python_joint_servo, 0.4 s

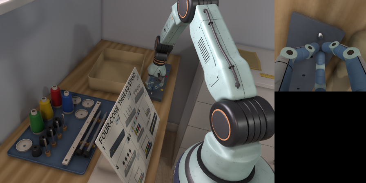R joints 61 52 89 15 38 -63, 267 -489 56, 6 3 -100, 98 -18 6, 7, tips 0 -11 147, 10 6 147, -10 6 147. Torso joints 305. Base. Camera 185 462 751, 13 -78 -61, -96 -24 10
arm.servo_j([1.072, 0.901, 1.550, 0.262, 0.658, -1.101])
arm.gripper.move(0.007)
arm.move_thumb(0.000, -0.011, 0.147)
arm.move_index(0.010, 0.006, 0.147)
arm.move_middle(-0.010, 0.006, 0.147)
torso.move(0.305)
base.move(0.000, 0.000, 0.000)

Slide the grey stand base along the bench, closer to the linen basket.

arm.servo_j([1.063, 0.921, 1.567, 0.275, 0.620, -1.110])
arm.gripper.move(0.000)
arm.move_thumb(0.000, -0.005, 0.147)
arm.move_index(0.005, 0.002, 0.147)
arm.move_middle(-0.005, 0.002, 0.147)
